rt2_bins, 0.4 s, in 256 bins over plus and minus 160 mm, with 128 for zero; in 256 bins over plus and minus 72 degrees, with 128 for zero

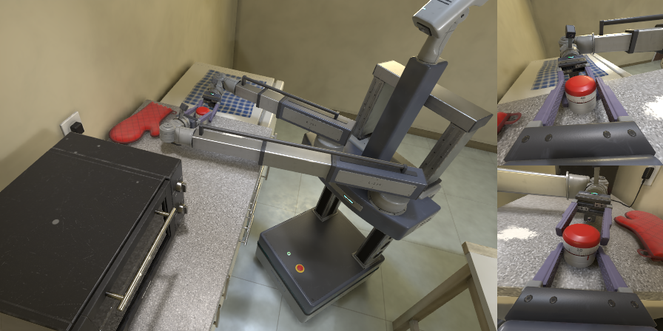R 492 -542 928, 70 66 -29, 69 -73 0, 61. L 496 -539 964, -84 -52 -14, -53 85 0, 61. Camera 965 468 1722, -44 -57 -69, -85 52 11

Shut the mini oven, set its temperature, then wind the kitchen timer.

0 129 128 128 128 128 128 10 128 128 128 128 128 128 10
